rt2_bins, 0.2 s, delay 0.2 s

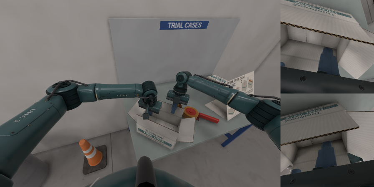R 501 -178 179, -23 10 -97, -44 -90 1, 0. L 478 -41 178, 22 -11 -97, 44 90 0, 0. Base. Camera 116 4 609, 79 3 -62, 4 -100 0

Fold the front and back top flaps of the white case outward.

0 150 120 128 127 127 128 255 107 136 128 128 129 128 255 128 128 128
